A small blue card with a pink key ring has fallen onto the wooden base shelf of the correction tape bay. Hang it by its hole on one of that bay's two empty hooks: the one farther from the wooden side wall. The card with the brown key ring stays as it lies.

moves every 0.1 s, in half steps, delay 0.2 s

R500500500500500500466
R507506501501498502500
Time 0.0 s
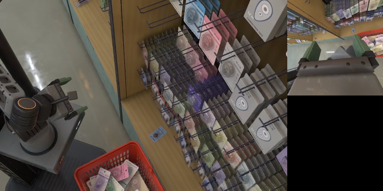C563 R457747375556559559549534420094e375742407

R514516503503496503500
R523524503504494505500
R527528506504492505500
R532532508502492506500
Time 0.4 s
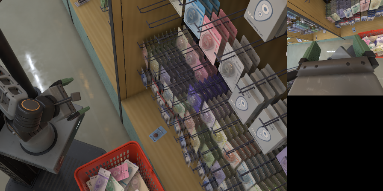C563 R461751376552559562551537422083e375741404

R535536511502494506500
R539544516502496504500
R542552521499498503500
R542560527496502502500
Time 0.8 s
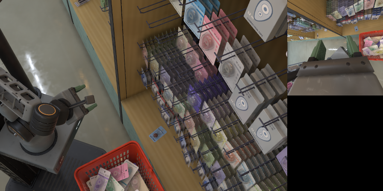C563 R467758378548560565553539425060e376738396

R544566531494506502500
R544572536492510501500
R545576539488512498500
R543578544488514497500
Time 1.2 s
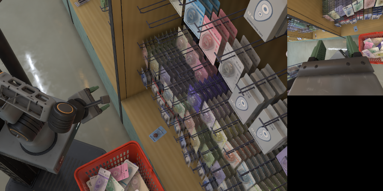C563 R477772385549563561550537422060e375737389

R543582549485518496500
R543586549484520494500
R541584550484520494500
R539586551484520494500
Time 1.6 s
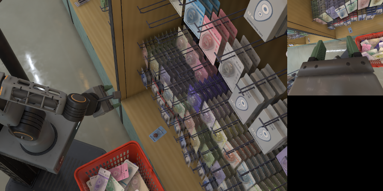C563 R486789395557567548541528413060e376735380

R538586551483520492500
R537586549485522491500
R535586550487522490500
R535588550487520490500
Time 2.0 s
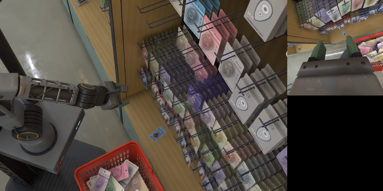C563 R495807406566569531529515406060e389732374

R534586553488520488500
R534584553490520487500
R532586554492518486500
R531590552494516485500
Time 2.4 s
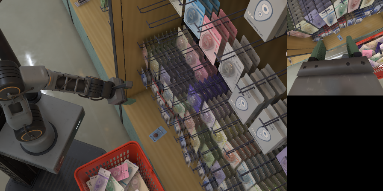C563 R502826417574565515516505401060e412732382

R530588550495516485500
R530588550497516484500
R529588551499514483500
R528586549499514483500
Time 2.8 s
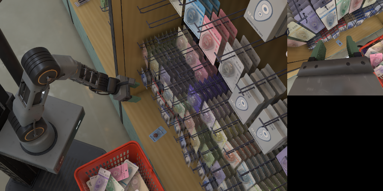C563 R508845428582557503504500400060e434742401

R524582546499512483500
R520566537501510487500
R513548525502506490500
R508526514502504495500
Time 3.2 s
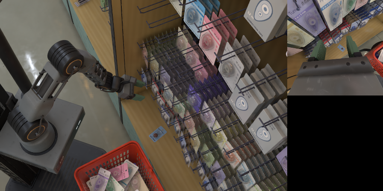C563 R513862437588548496495499400060e446759417

hold
R501500502
hold
hold
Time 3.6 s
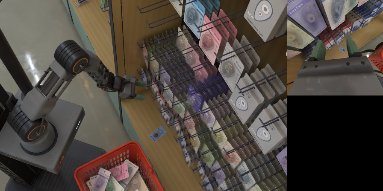C563 R514865439589546494494500400060e447763420

R500502500
R499506498e500508500
R500514500e500514500
R500520500e500520500
R500526500e500526500
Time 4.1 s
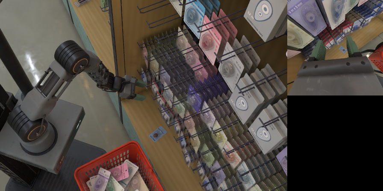C563 R514867439589546495494500400060e447765421

R500532500e499534498
R500538500e499540498
R500544500e500544500
R499550498e503550503
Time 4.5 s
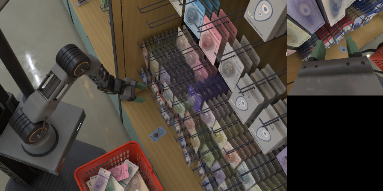C563 R514874439589546495494500400060e447771420

R500554500e506552504
R500546500e503546503
R500542500e500542500
R500540500e500542500
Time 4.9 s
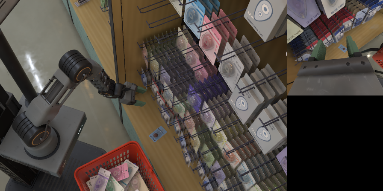C563 R514884439589546494494500400060e448782421

R499540498e500542500
R500540500e500542500
R500542500e500542500
R500542500e500542500
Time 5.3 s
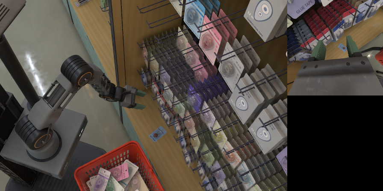C563 R514893439589546494494500400060e448790421

R499544498e500544500
R499540498e499542498
R500544500e500544500
R500542500e500544500
